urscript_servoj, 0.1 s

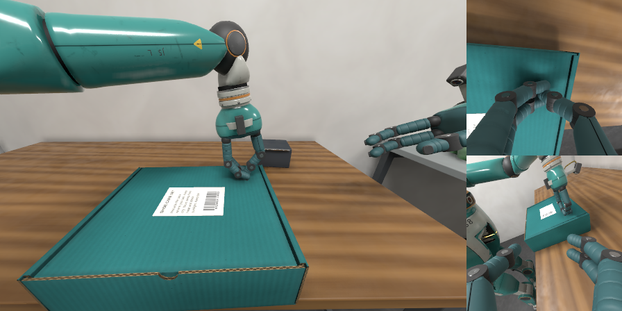R joints 30 56 -7 85 -53 90 -146, 427 -257 991, -6 94 -35, 94 -7 -34, 65, tips 0 -42 145, 12 41 147, -12 41 146. L joints 79 23 -59 74 -106 87 -24, 507 -30 899, 2 -17 -98, 7 -98 17, 0, tips 0 -1 142, 12 0 144, -12 -2 144. Torso joints 484. Base. Head 0 24. Camera 200 0 1075, 91 0 -40, 0 -100 0
servoj([0.5176, 0.9808, -0.1168, 1.4814, -0.9333, 1.5690, -2.5416]) # right
rq_move(123) # right
set_thumb([0.000, -0.042, 0.145]) # right
set_index([0.012, 0.041, 0.147]) # right
set_middle([-0.012, 0.041, 0.146]) # right
servoj([1.3776, 0.4040, -1.0240, 1.2931, -1.8425, 1.5142, -0.4107]) # left
rq_move(255) # left
set_thumb([0.000, -0.001, 0.142]) # left
set_index([0.012, 0.000, 0.144]) # left
set_middle([-0.012, -0.002, 0.144]) # left
set_torso([0.484])
set_base([0.000, 0.000, 0.0000])
set_head([0.0000, 0.4163])

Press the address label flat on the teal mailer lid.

servoj([0.5189, 0.9803, -0.1172, 1.4791, -0.9334, 1.5699, -2.5425]) # right
servoj([1.3909, 0.3778, -1.0279, 1.2448, -1.8440, 1.5043, -0.4278]) # left
set_thumb([0.000, -0.017, 0.132]) # left
set_index([0.012, 0.013, 0.137]) # left
set_middle([-0.012, 0.010, 0.138]) # left
